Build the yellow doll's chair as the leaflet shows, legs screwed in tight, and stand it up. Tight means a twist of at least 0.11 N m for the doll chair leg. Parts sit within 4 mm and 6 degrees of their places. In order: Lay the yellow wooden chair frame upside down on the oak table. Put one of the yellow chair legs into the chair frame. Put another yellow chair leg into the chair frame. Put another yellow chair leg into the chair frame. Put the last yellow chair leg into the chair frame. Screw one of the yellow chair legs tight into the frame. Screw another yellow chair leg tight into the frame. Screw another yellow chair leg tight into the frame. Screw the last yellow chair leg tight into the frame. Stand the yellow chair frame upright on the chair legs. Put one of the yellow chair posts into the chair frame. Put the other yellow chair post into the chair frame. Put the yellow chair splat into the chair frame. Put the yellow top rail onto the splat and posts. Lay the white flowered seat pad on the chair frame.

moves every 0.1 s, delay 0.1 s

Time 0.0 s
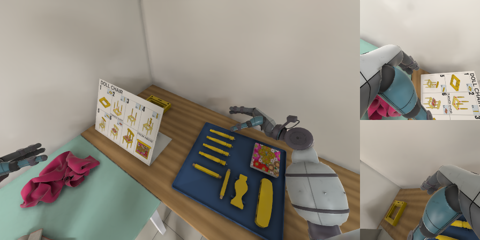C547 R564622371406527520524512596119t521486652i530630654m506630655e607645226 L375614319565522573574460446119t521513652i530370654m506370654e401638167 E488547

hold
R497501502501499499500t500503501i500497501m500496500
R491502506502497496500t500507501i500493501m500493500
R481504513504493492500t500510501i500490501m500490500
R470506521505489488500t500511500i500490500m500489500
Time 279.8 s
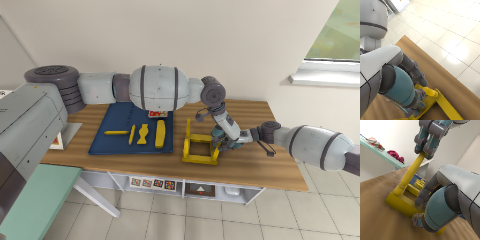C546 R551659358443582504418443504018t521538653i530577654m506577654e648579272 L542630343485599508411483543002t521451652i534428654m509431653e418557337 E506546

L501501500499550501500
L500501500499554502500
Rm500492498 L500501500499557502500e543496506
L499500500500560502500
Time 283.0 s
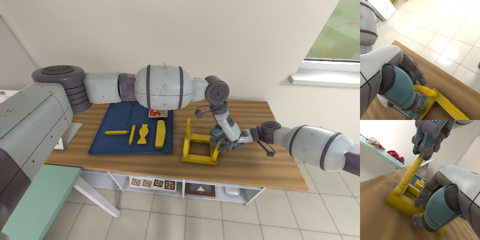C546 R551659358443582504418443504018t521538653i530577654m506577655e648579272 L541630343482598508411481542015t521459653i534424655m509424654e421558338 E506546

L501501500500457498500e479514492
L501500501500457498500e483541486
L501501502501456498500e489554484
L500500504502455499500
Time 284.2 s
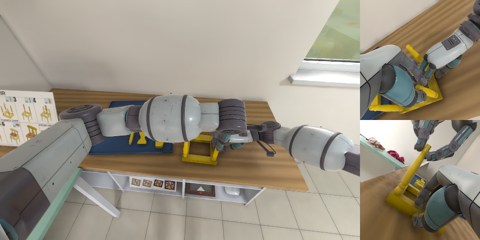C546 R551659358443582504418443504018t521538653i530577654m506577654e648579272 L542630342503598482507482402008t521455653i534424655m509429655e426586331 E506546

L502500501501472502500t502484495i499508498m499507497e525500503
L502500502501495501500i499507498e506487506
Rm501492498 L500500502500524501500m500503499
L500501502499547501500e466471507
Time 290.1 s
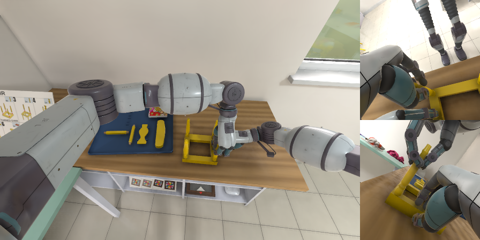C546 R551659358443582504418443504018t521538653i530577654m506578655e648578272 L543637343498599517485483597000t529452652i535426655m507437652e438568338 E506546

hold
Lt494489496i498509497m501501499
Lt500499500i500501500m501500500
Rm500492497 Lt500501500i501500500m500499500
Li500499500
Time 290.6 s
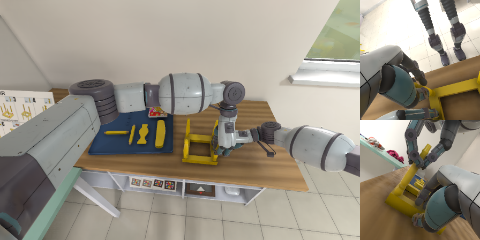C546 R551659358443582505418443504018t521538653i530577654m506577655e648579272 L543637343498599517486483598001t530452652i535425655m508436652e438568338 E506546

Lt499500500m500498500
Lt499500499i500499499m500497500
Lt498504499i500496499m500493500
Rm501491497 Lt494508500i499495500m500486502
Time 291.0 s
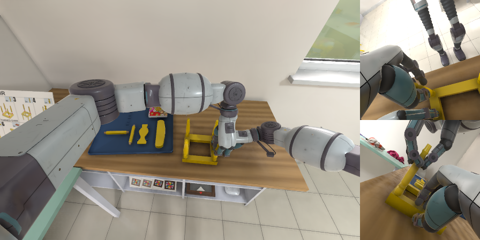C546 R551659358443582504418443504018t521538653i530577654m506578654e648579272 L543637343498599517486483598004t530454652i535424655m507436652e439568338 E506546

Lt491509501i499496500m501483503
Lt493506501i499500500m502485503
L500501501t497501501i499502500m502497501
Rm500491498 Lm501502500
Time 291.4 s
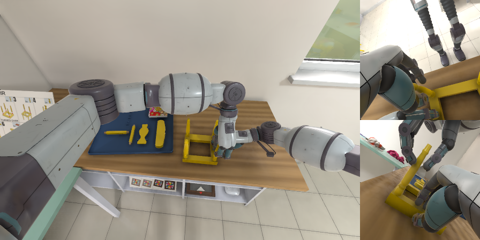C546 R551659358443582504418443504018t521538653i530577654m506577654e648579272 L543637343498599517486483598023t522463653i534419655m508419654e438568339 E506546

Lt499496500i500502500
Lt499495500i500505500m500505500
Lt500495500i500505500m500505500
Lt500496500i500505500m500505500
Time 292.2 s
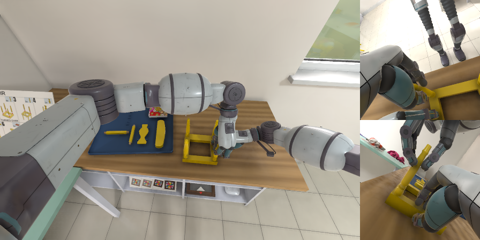C546 R551659358443582504418443503018t521538653i530577654m506577655e648579272 L543637343498599517486483598011t521458653i534427655m509425655e438568339 E506546

Rm501492497 Lt503474490i498513495m499512494
hold
L500500500500509500500
L500500500501528501500e518491503
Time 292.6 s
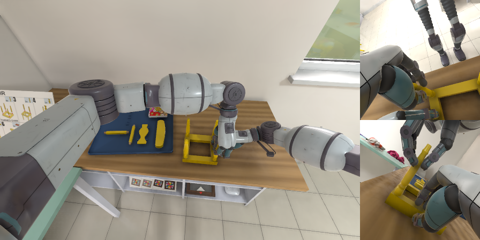C546 R551659358443582504418443504018t521538653i530577654m506577654e648579272 L543637343498599517487483598007t522455652i534428654m509426654e438568338 E506546

L500500500501543501500t502477491
L499500500500550501500e528485504
L498500501500551501500
L498500501500551502500t495478491i497513495m500506496
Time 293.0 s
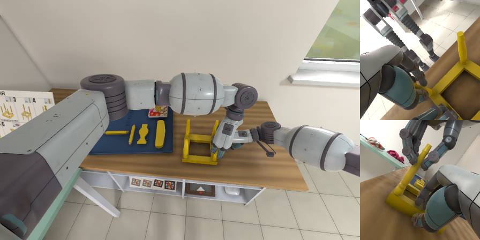C546 R551659358443582504418443504019t521538653i530577654m506578654e648579272 L543637343509598515545482588004t528453652i535427654m508430653e446565340 E506546

L498500501501551502500e518481503
L499500501501551501500t491480492i496515495m501504498
L499499501501542501500
L499499501501523501500t493483493i497514495m501503498
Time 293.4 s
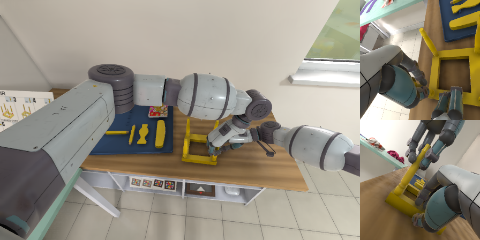C546 R551659358443582504418443504018t521538653i530577654m506578654e648579272 L543638342517598506592482536000t532449651i534425655m507434651e454558341 E506546

Rm500490497
Rm500490498
hold
L500499502500500500500t494491497i498509497m500501499
Lt499499500i500501500m500501500
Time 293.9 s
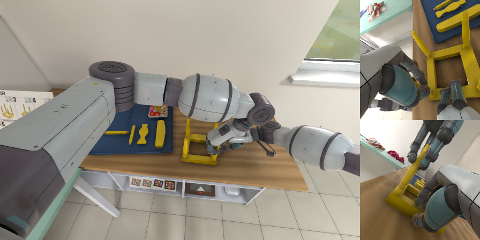C546 R551659358443582504418443504018t521538653i530577654m506577655e648579272 L543638342517598504595483524000t534448650i535425655m508435651e455557341 E506546

Lt500501500i500499500m500499500
Rm500491497
Lt499501500i499499500m500498500
Lt499501500m500498500
Lt498505500i500496499m500494500
Lt492511501i499495499m501487502
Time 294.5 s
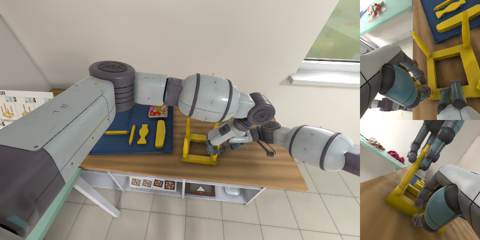C546 R551659358443582504418443503018t521538653i530577654m506577655e648579272 L543637342517598504595483524003t535451651i535422655m507433651e455556341 E506546

Rm500491496 Lt488514502i499495499m502484503
Lt490509502i499499500m502486503
L500501501t494504501i500502500m501495502
Lm500501501
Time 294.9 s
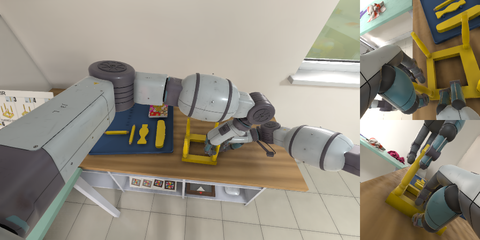C546 R551659358443582504418443503018t521538653i530577654m505577654e648579272 L543637342517598504595483524026t524464653i534418654m509417654e455556341 E506546

Lm500504500
Lt499500500
Rm501492498 Lm500501500
R502503501 L501498501e502493501
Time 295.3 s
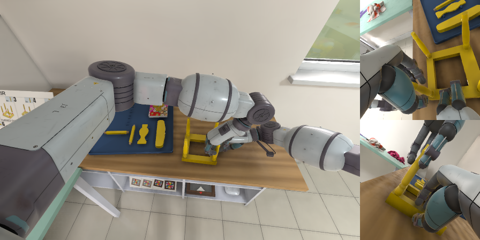C546 R551659358443582504418443503018t521538653i530577654m505577654e648579272 L543637342517598504595483524024t522464653i534420654m509420654e455556341 E506546

R502497501499500500500 L500493501500501501500e503485502
R504489500500499501500 L500482502e503473503
R507480500 L500471500e502465503
R511472499500501502500t500497500i500503500m500508502 L500462500500499500500t500504500i500496500m500496500e500461502
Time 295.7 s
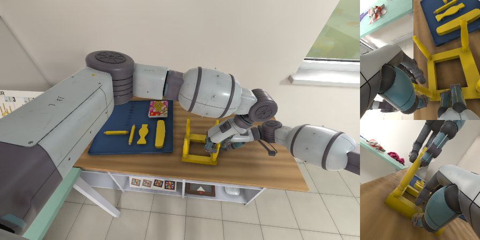C546 R552656358442582503418442503014t521538653i530577654m506570652e648578271 L543632342516599504596483524024t522464653i534420654m509420654e455550341 E506546

R515471497501503506500t500493500i500507500m500514502 L499462500501496499500t500508500i500493500m500493500e496470501
R518473497502504513500t500490500i500510500m500516502 L499469502502491497500t500511500i500490500m500490500e490482501
R521474496503505519500t500489500i500511500m500514501 L499481505504485494500t500511500i500489500m500489500e484493501
R523475497503507523500t500489500i500511500m500512500 L499491507505480492500t500509500i500491500m500491500e480499501
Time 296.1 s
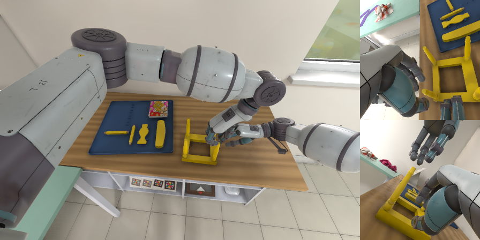C546 R558644358433574508426433505034t521531653i530585654m506584654e653575266 L543618344519598509593479532041t522473653i534411654m509411654e453538343 E506546

R525474497504508525500t500491500i500509500m500510500 L499495508506477490500e478503501
R523474494504508526500t500494500 L498496507505475490500e477505500
R522472492504507526500 L498497507504474491500e478506499
R519469489503505525500 L499497507503474491500e480506499
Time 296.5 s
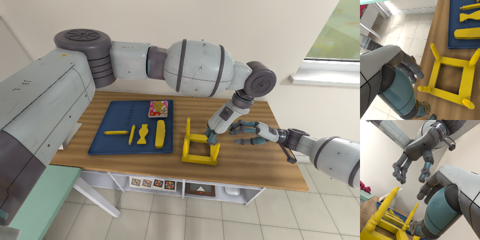C546 R567631355414546519454411507055t521521653i530596654m506596654e656581254 L542615347526593525573465559055t522480653i534404654m509404655e445538343 E506546

R516467483502502525500 L498500506502474491500e480508499
R513464479502499525500 L499500506500474492500e480508499
R512461477502498525500 L499498506499474492500e482507498
R510461475502497525500 L499500506499474493500e483509498
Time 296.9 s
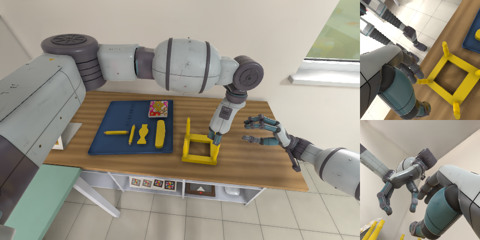C546 R573614348403514522487401505056t521520653i530596654m506596654e658584246 L542613350524590537541456580055t522480653i534404654m509404655e437540342 E506546

R510460475502497525500 L499500506498473493500e483509497
R509461476502497524500 L500502505497473493500e484510497
R509462477502497523500 L500502505496474493500e485509497
R507470480501497520500 L501503504495474494500
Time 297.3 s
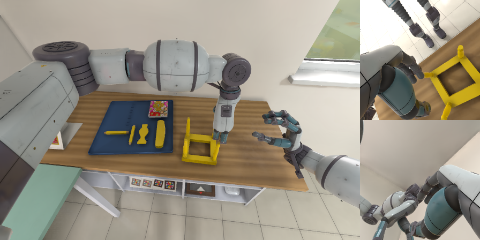C546 R577597338403481518519402502056t521520653i530596654m506596654e659585240 L542614353516589542502457590055t522480653i534404654m509404655e430544341 E506546

R505478486501498515500 L501502505495474495500
R503487492501499509500 L502503505494474495500
L502504505493474495500e487509497
L501504505493474495500e487507497
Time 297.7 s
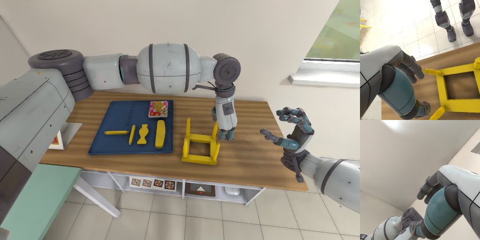C546 R580588332408464516536407502056t521520653i530596654m506596654e659586237 L542615355507592539465466587055t522480653i534404654m509404655e425548340 E506546

L501505504493474495500e487509496
L502505504492474495500e488510496
L502505504491474496500
L503505505491474496500
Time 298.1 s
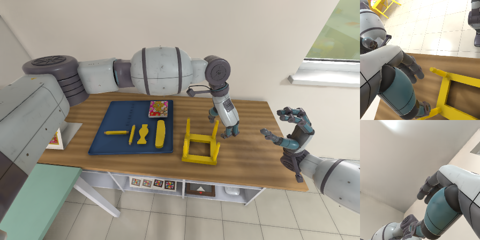C546 R580588333408464516537407502056t521520653i530596654m506596654e659586237 L542617356499596529432478570055t522480653i534404654m509404655e421551339 E506546

L503505505491475495500
L502505505490475495500e487509495
L502505505490475495500e487508495
L502507505490476495500e488509495
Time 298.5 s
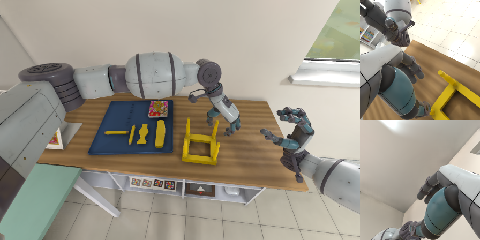C546 R580588333408464516537407502056t521520653i530596654m506596654e659586237 L543619358496599514410491542055t522480653i534404654m509404655e416556337 E506546

L502512504491478496500
L501519504493483497500
L501530502496490498500
L500540501499496498500e499521495
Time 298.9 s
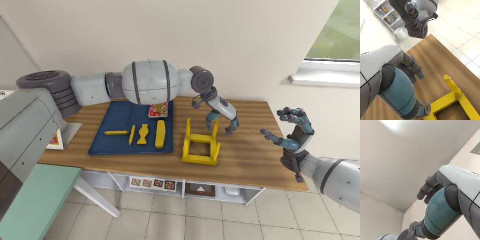C546 R580588333408464516537407502056t521520653i530596654m506596654e659586237 L544625359499600500401499515055t522480653i534404654m509404655e412560335 E506546

R500500500 L501544500500499499500e502521495
L500545500e503522495
L500544499e504523495
L499537500e503520495
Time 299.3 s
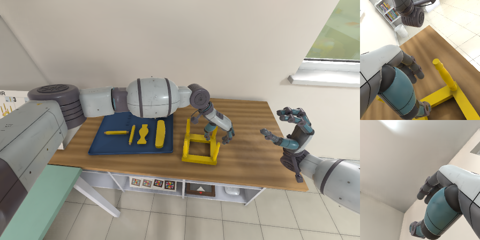C546 R579588332408464516537407502056t521520653i530596654m506596654e659586237 L544643359500600499401500513055t522480653i534404654m509404655e413569333 E506546

L500526501e502513496
L500515500e501507498
L500507499
hold
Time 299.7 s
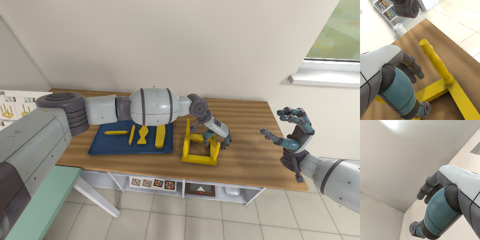C546 R579587332408464516537407502056t521520653i530596654m506596654e659586237 L544653359500600500401500513055t522480653i534404654m509404655e415575331 E506546

hold
hold
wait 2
L500499500
L500499499
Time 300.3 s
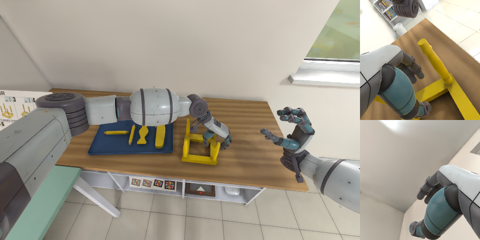C546 R579587332408464516537407502056t521520653i530596654m506596654e659586237 L544653359500600500401500513055t522480653i534404654m509404655e415575331 E506546

hold
hold
hold
L500503501
L500506501500499499500
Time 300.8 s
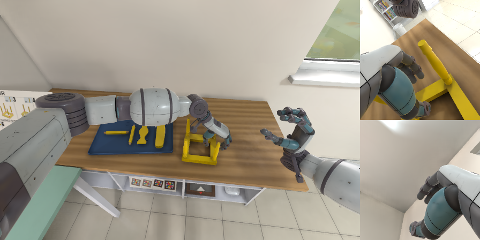C546 R579587332408464516537407502056t521520653i530596654m506596654e659586237 L544653358500600500401500513055t522480653i534404654m509404655e414575331 E506546

L500511500
L500515500
L500518500
L500516500
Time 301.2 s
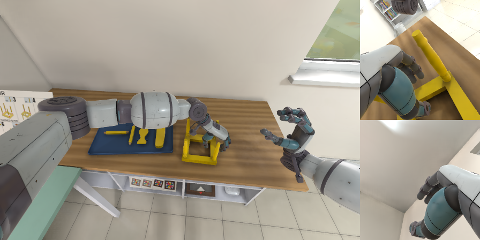C546 R579587332408464516537407502056t521520653i530596654m506596654e659586237 L544658359501600500401501512055t522480653i534404654m509404655e415578331 E506546

L500512500
L500507500
L500503500
L500501500
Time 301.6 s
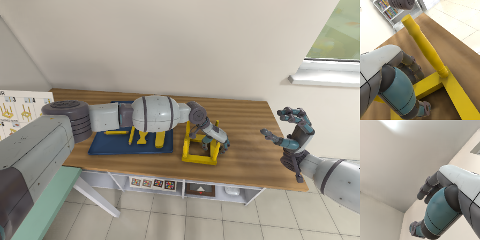C546 R579587332408464516537407502056t521520653i530596654m506596654e659586237 L544663359501600500401501512055t522480653i534404654m509404655e416581330 E506546

Lt500498500i500501500m500502500
Lt500495500i500505500m500505500
Lm500505500
Lt500496500i500505500m500505500
Lt500497500i500504500m500505500
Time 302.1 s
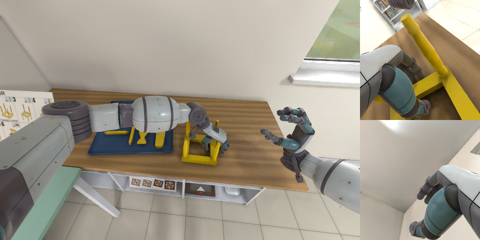C546 R579587332408464516537407502056t521520653i530596654m506596654e659586237 L544663359501600500401501512047t522476653i534409654m509409655e416581330 E506546

Lt500497500i500504500m500505500
Lt500497500i500504500m500505500
Lt500497500i500504500m500505500
Lt499497500i500504500m500505500
